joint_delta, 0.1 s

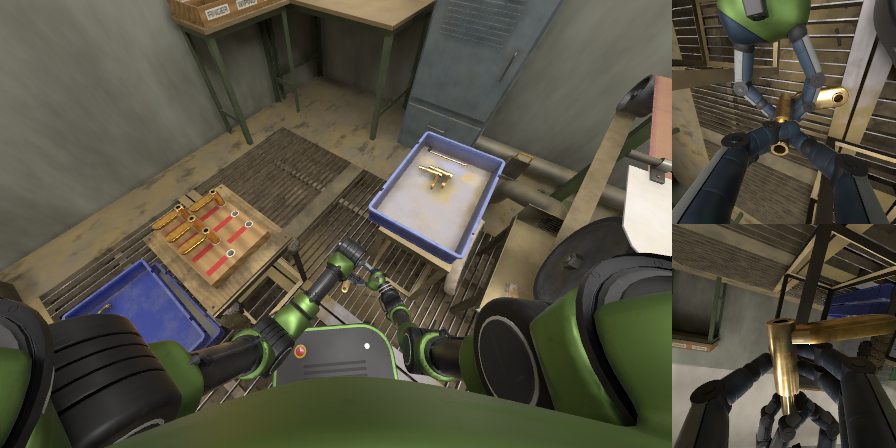R joints 10 -1 36 145 -64 88, 444 -97 337, 51 84 -18, -84 44 -31, 21, tips 0 -19 145, 12 20 146, -12 20 146. L joints -43 8 81 -4 -106 2, 429 -75 394, 35 -20 -92, -67 63 -39, 0, tips 0 12 145, 12 7 140, -12 -14 146. Torso joints 292. Base. Head -4 58. Camera 101 -6 1283, 53 -4 -85, -7 -100 0

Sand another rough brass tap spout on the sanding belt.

R500500499501499499485t500518493i500486496m500486494 L500499503501499500500t500475486i500509494m500533481 B500500500 E500500
